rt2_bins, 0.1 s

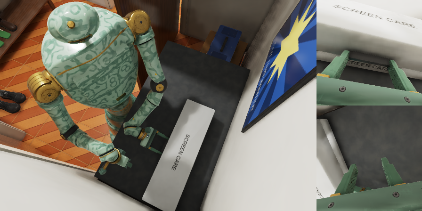R 407 -197 131, 22 10 -97, -88 -40 -25, 50. L 455 19 55, 85 39 -36, 41 -91 0, 80. Base. Camera 657 -117 1299, -30 20 -93, 65 76 -5

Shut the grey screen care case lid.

0 128 128 128 128 128 128 139 128 128 130 128 128 128 12 128 128 128
